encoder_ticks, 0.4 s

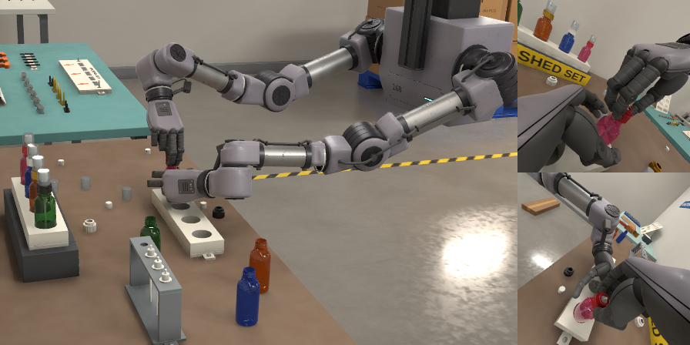R joints 66 0 50 38 -105 -67, 678 -171 126, 0 0 -100, 17 99 0, 21, tips 14 28 124, 22 65 125, 5 63 125, -12 43 56, -28 40 51. L joints 55 -19 38 57 -55 4, 679 -164 78, -26 -90 -34, -96 27 0, 64, tips 15 -7 124, 24 -84 126, 5 -87 125, -11 -40 66, -27 -38 60. Torso joints 388. Base. Camera 1513 1493 787, -51 -79 -35, -85 53 5
2801,2053,2613,2480,854,1289,21,14,28,124,22,65,125,5,63,125,-12,43,56,-28,40,51,2670,1829,2479,2691,1420,2098,64,15,-7,124,24,-84,126,5,-87,125,-11,-40,66,-27,-38,60,388,0,0,2048

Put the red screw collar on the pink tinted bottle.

2799,2053,2612,2480,856,1287,6,17,49,118,21,55,122,5,52,120,-12,43,55,-27,40,51,2670,1829,2479,2691,1419,2099,57,15,-11,124,24,-83,126,5,-82,125,-11,-40,65,-27,-38,59,387,0,0,2048
